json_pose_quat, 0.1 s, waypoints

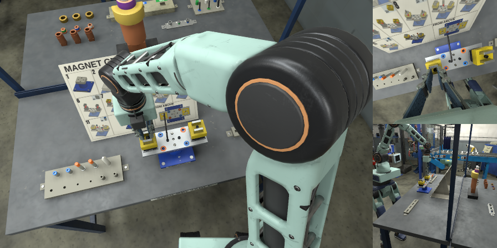R 385 274 179, 0 -1 -100, 25 -97 1, 17. Base. Camera 87 145 824, 46 1 -89, 1 -100 0
{"arm": {"position": [0.385, 0.274, 0.179], "rotation": [0.004, 0.992, 0.123, 0.000], "gripper": 0.017}, "base": [0.000, 0.000, 0.000]}

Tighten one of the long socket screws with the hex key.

{"arm": {"position": [0.386, 0.272, 0.190], "rotation": [-0.001, 0.992, 0.125, -0.002]}, "base": [0.000, 0.001, 0.000]}
